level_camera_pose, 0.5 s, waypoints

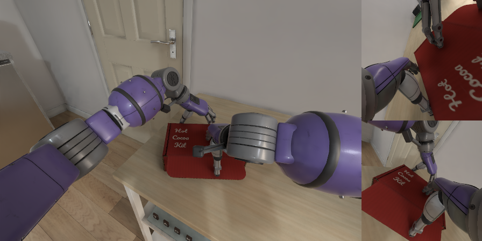R 94 350 312, 0 99 13, -2 -13 99, 96, tips 14 -12 123, 21 106 124, 5 106 126, -12 107 122. L 59 375 482, 0 97 26, -100 0 1, 96, tips 15 12 123, 20 -106 124, 4 -106 125, -13 -107 122. Base. Camera 1196, 0 60 80, 100 0 0
R523587328500599513498487599096t500500500i500500500m500500500r500500500 L515594370500597526400500501096t500500500i500500500m500500500r500500500 B500500500

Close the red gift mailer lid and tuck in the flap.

R524592329499591541498459591096t501499500i499498500 L515594371500597526400500500096i500500501r500501500 B499500500
